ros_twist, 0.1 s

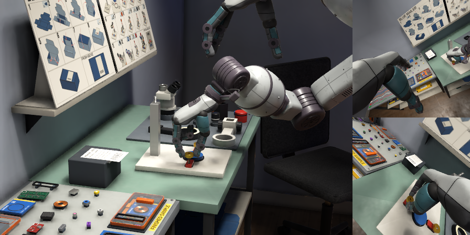R 743 147 67, 0 0 -100, 97 25 0, 9, tips 21 37 153, 24 78 155, 8 56 79. L 567 445 426, 0 0 -100, -100 0 0, 119, tips 22 14 152, 30 -130 154, 6 -130 154. Base. Camera 436 1715 662, 21 -93 -30, -98 -22 1

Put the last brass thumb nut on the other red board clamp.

right_twist: {linear: {x: -0.002, y: -0.004, z: -0.024}, angular: {x: 0.00, y: 0.00, z: 0.00}}
right_gripper: {position: 0.000}
right_thumb: {thumb_x: 0.000, thumb_y: 0.000, thumb_z: 0.000}
right_index: {index_x: 0.000, index_y: 0.000, index_z: 0.000}
right_middle: {middle_x: 0.000, middle_y: 0.000, middle_z: 0.000}
left_twist: {linear: {x: 0.000, y: 0.000, z: 0.000}, angular: {x: 0.00, y: 0.00, z: 0.00}}
left_gripper: {position: 0.119}
left_thumb: {thumb_x: 0.000, thumb_y: 0.000, thumb_z: 0.000}
left_index: {index_x: 0.000, index_y: 0.000, index_z: 0.000}
left_middle: {middle_x: 0.000, middle_y: 0.000, middle_z: 0.000}
cmd_vel: {linear: {x: 0.000, y: 0.000}, angular: {z: 0.00}}
